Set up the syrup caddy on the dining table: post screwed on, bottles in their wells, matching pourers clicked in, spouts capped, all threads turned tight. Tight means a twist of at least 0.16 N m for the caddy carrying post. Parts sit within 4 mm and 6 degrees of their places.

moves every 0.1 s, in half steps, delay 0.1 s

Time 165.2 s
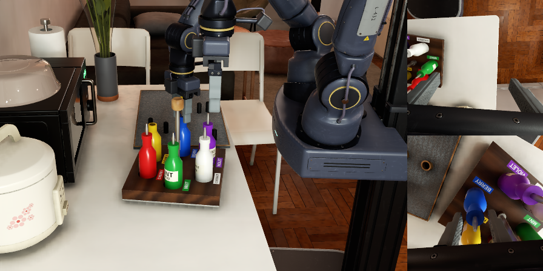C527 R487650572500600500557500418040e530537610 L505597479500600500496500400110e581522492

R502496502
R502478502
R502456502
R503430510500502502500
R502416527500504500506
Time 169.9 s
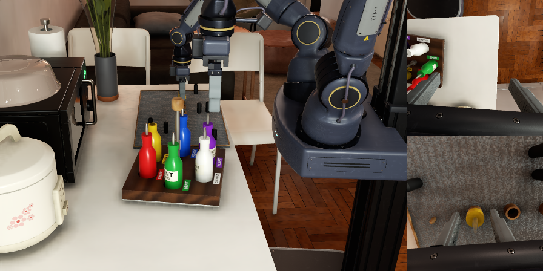C527 R484680685500600500509500400041e526558666 L505597479500600500496500400110e581522492

R502498498
hold
hold
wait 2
R500478500
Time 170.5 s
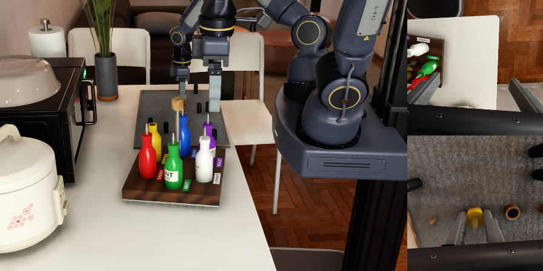C527 R484680685500600500509500400026e526558666 L505597479500600500496500400110e581522492

R500458498
R500438486
R498430469
R495428445500498500500
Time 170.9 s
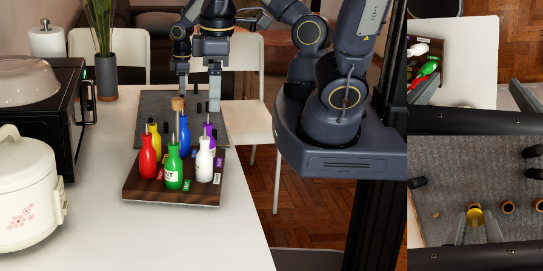C527 R484672684500600500509500400026e529553664 L505596479500600500496500400110e581522492

R492434422500496500500
R488440406500496500500
R487448401500496500500
R487456397500496500500
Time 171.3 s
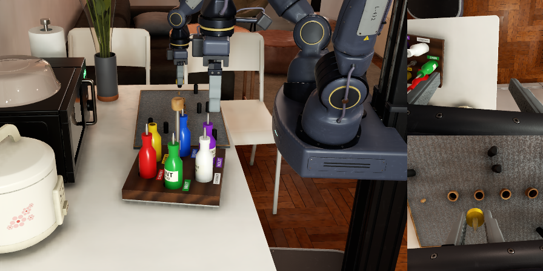C527 R482659670500600500511500401026e533543655 L506597479500600500496500400110e581522492

R487462397500496500500e501474444
R487466397
R486470393500496500500
R486472393
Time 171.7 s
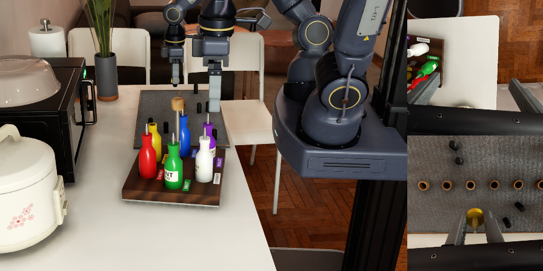C527 R479651651500600500513500401026e534537644 L505597479500600500496500400110e581522492

R486472395498496500500
R486470393498496500500
R486468395500496500500
R488468395500496500500
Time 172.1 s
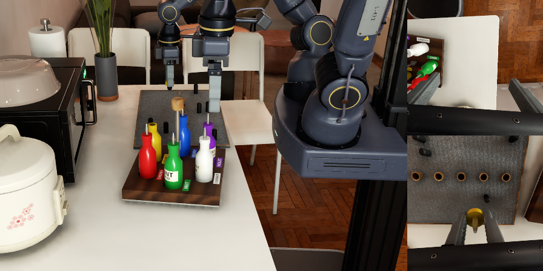C527 R475645629500600500516500401026e534534634 L505597479500600500496500400110e581522492

R487466397
R487464397498496500500
R488464395
R487468397500496500500
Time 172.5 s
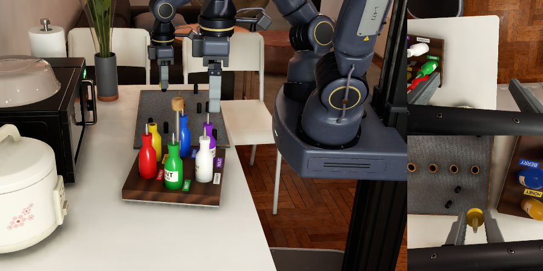C527 R472638604500600500519500402026e533534624 L505597479500600500496500400110e581522492

R488474395500496502500
R488484393500496502500
R488498393500496500500
R491518404
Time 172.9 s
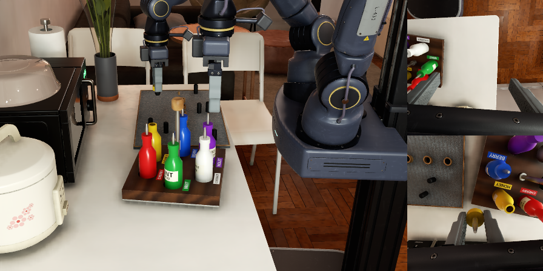C527 R469632581500600500522500402026e531536612 L505597479500600500496500400110e581522492

R493534420
R496538453
R499536478
R501520496
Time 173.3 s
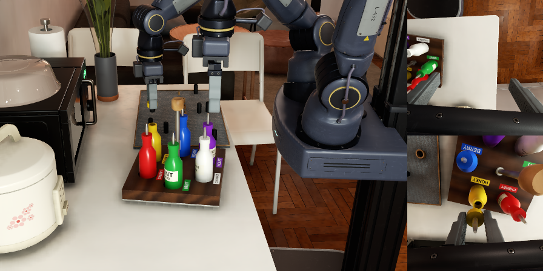C527 R467638564501600501523501403026e526543601 L505597478500600500496500400110e581522492

hold
hold
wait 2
R501498504
hold
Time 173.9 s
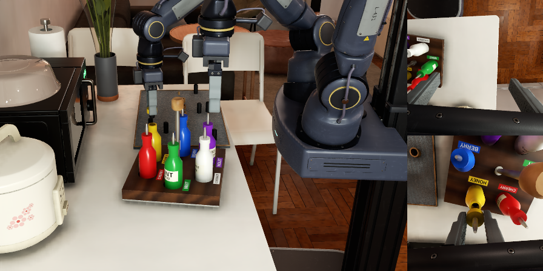C527 R467641563500600500523500403026e525544600 L505597479500600500496500400110e581522492

R503498504
hold
hold
hold
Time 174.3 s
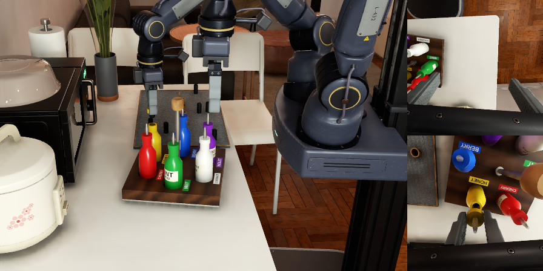C527 R467641564500600500523500403026e525544600 L505597479500600500496500400110e581522492

R502510500
R502520498
R502528498
R502528500
R502526502
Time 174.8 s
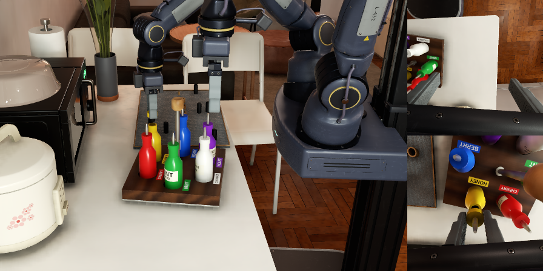C527 R467645563500600500523500403026e524546599 L505597479500600500496500400110e581522492

R502522502
R502518502
R502516502
R502514502
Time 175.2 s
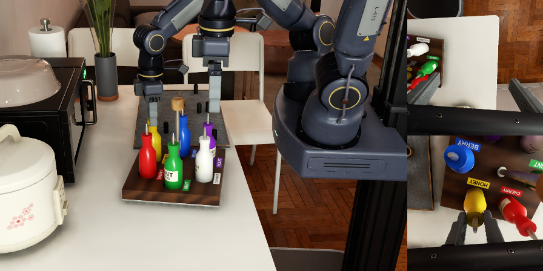C527 R467649563500600500523500403026e522548599 L505597479500600500496500400110e581522492

R502520502
R502526502
R502532502
hold
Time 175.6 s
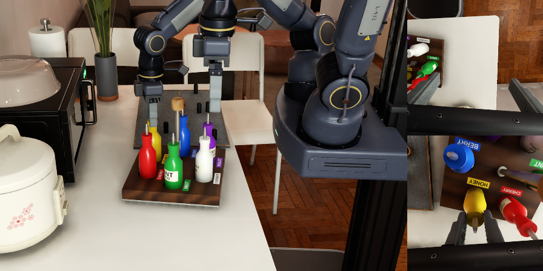C527 R467650563500600500523500403026e522548598 L506597479500600500496500400110e581522492

hold
hold
R503510504
R503494504
R504490503
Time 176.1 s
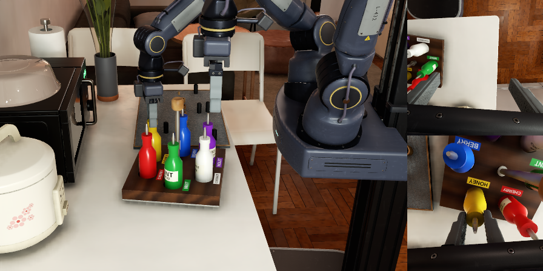C527 R467650563500600500523500403026e522548598 L506597479500600500496500400110e581522492

R504490501500500500500
R504492501
hold
hold
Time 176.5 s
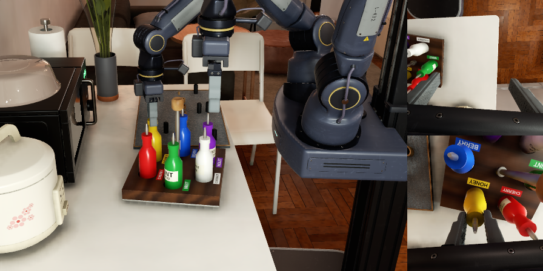C527 R467649563500600500523500403026e522548599 L505597478500600500496500400110e581522492

R502500502
R502504502500500500514
hold
hold
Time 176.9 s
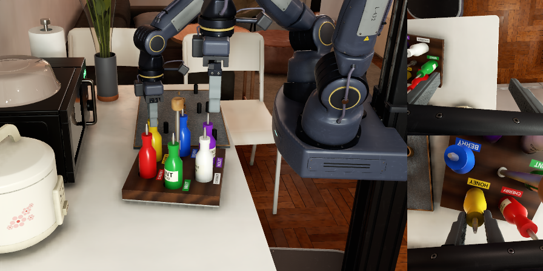C527 R467650564500600500523500403026e522548599 L505597479500600500496500400110e581522492

hold
hold
hold
R502496500
R502480500
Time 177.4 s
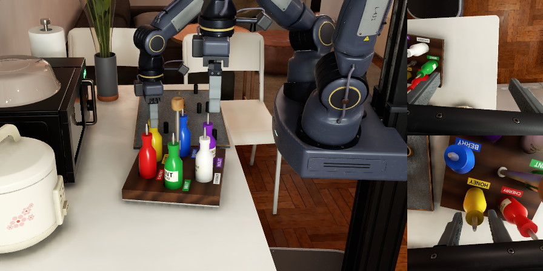C527 R467650563500600500523500403040e522548599 L505597479500600500496500400110e581522492

R502460502
R505436507
R512420514500498500494
R528426530
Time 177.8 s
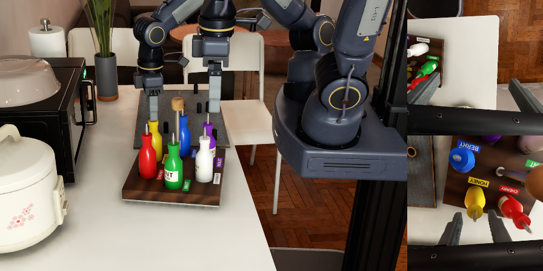C527 R467642564500600500523500403040e525545600 L505597478500600500496500400110e581522492

R546446551
R557478568
R564502579
R566524581500498500500
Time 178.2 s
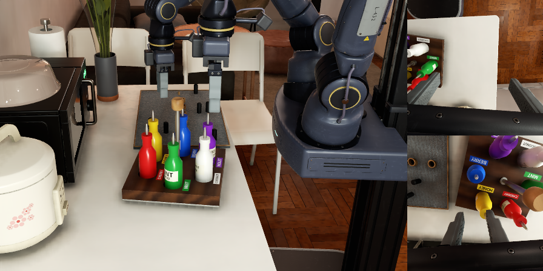C527 R475631573500600500524500403034e534534609 L506597479500600500496500400110e581522492

R565536575
R563548569
R564556567
R562560561
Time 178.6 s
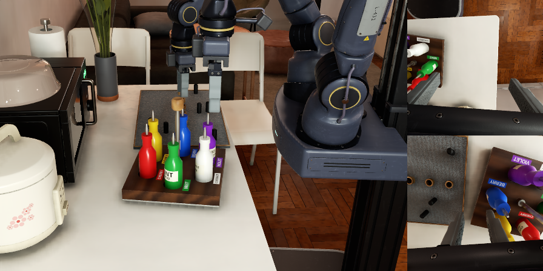C527 R489638589500600500524500403034e540529619 L505597479500600500496500400110e581522492

R565564557500498500500
R564568551
R560568548
R553568543
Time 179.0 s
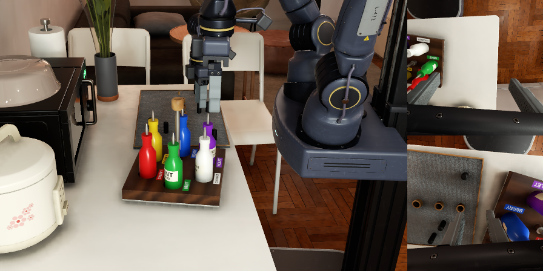C527 R502652601500600500525500403034e540529622 L506597479500600500496500400110e581522492

R547566539
R531554524
R517538512
R505520505
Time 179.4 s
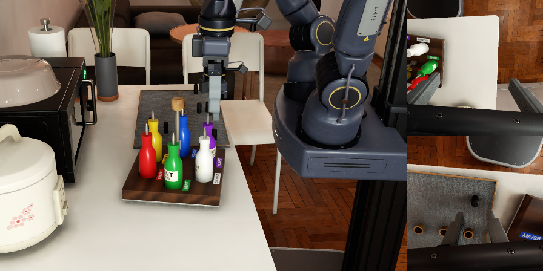C527 R511666608500600500525500403034e534533621 L505597479500600500496500400110e581522492

R504506503
hold
hold
hold
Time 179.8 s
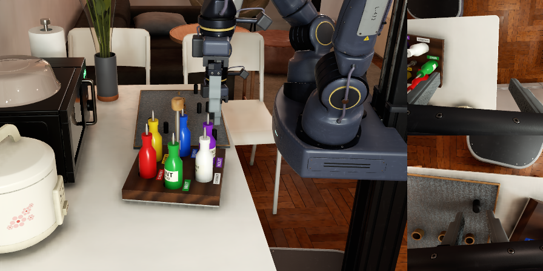C527 R511668608500600500525500403034e532535620 L505597479500600500496500400110e581522492

hold
R500500500
R500500498
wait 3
R502518500
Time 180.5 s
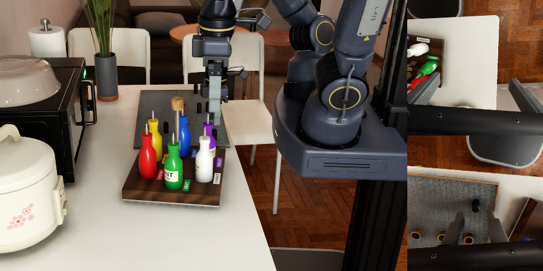C527 R511668608500600500525500403034e531535619 L505597479500600500496500400110e581522492

R502536498
R502544500
R502540500
R502530500
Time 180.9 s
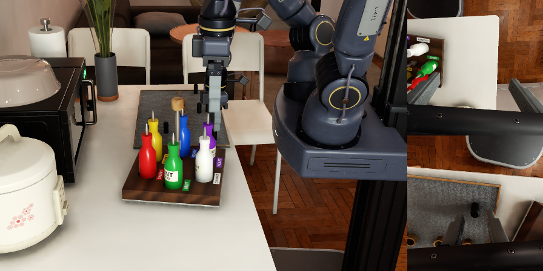C527 R511675608500600500526500403034e526540616 L505597479500600500496500400110e581522492

R502518500500500500476
R502508502
R502504502
hold
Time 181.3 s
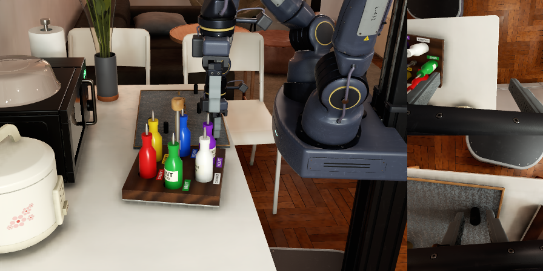C527 R511679608500600500526500403034e523543614 L505597479500600500496500400110e581522492

hold
hold
hold
hold
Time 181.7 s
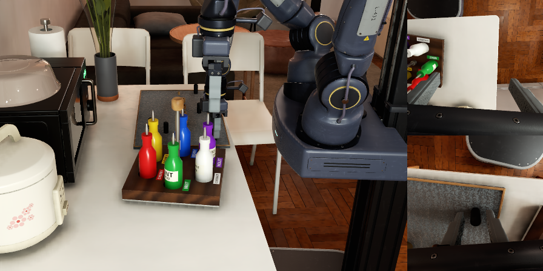C527 R511680608500600500526500403030e522544614 L505597479500600500496500400110e581522492

hold
hold
R502476498500500500495
R501450494
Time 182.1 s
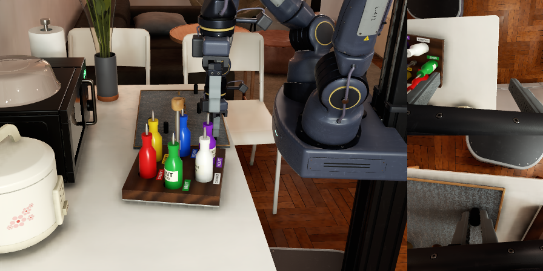C527 R511680608500600500526500403015e522544614 L505597479500600500496500400110e581522492

R499424480500498500500
R495412465500496500500
R491404444500494500500
R491410430
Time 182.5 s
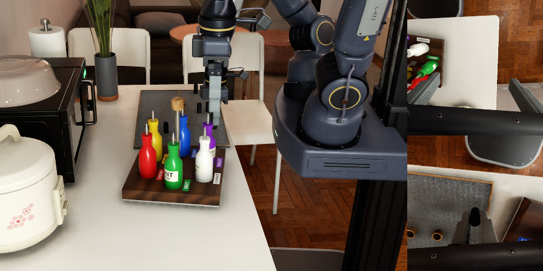C527 R511666604500600500527500404015e534533617 L506597479500600500496500400110e581522492

R490418422500496500500
R489420418498494500500
R489422416
R489426414500496500500
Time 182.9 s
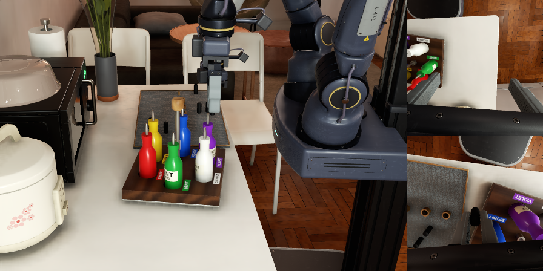C527 R509650590500600500530500405015e545526617 L505597479500600500496500400110e581522492

R486428411500494500500
R480430409500494500500
R474436410500496500500
R470442409500496500500
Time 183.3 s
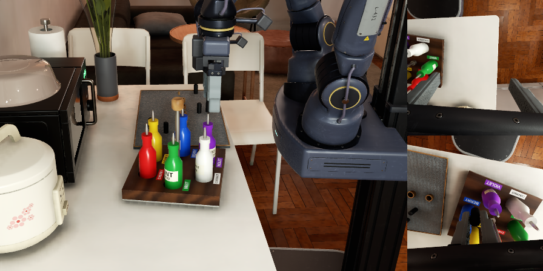C527 R505632569500600500534500406015e549525611 L505597479500600500496500400110e581522492

R462450408498496500500
R454460405498494502500
R446480406
R440502409500496502500
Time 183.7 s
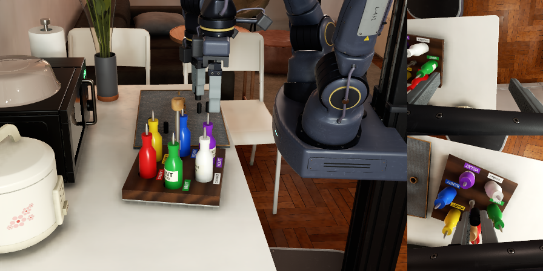C527 R498622551500600500536500407015e545529601 L505597479500600500496500400110e581522492

R440528417500496500500
R448546433
R467548459498498502500
R484540482
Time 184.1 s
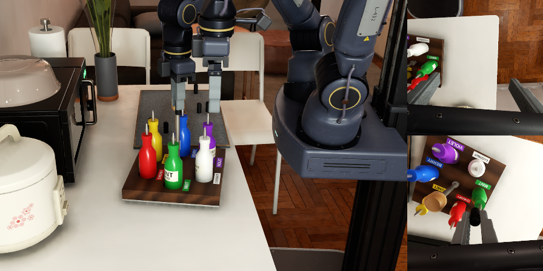C527 R486624533501600501539501408015e535542586 L505597478500600500496500400110e581522492

R494522497
hold
hold
hold
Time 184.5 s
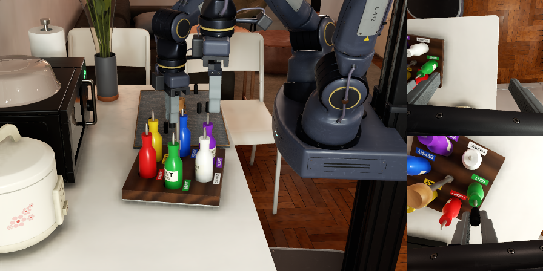C527 R482631529500600500540500408015e532546583 L506597479500600500496500400110e581522492

hold
hold
R504498503
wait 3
R500506502
R500516500
